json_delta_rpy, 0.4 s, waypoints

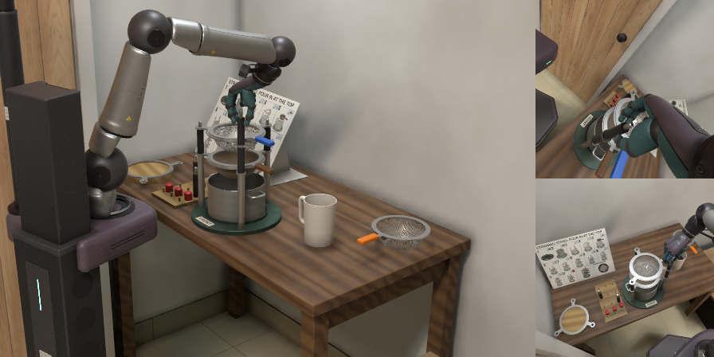R 449 -117 334, 1 5 -100, 10 99 5, 23, tips 15 28 124, 24 66 125, 6 66 125, -10 42 62, -22 39 56. Base. Camera -1103 -1334 937, 75 55 -36, 59 -81 1

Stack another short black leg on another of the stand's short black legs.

{"arm": {"position": {"x": -0.2, "y": 0.1, "z": 3.4}, "thumb": {"thumb_x": -0.8, "thumb_y": -0.5, "thumb_z": 0.0}, "index": {"index_x": -0.1, "index_y": -0.6, "index_z": 0.0}, "middle": {"middle_x": 0.0, "middle_y": 0.1, "middle_z": 0.0}, "ring": {"ring_x": 0.0, "ring_y": -1.4, "ring_z": 4.0}, "little": {"little_x": 0.4, "little_y": -0.2, "little_z": 3.9}}, "base": {"forward": 0.1, "left": 0.1, "turn_left": 0.0}}
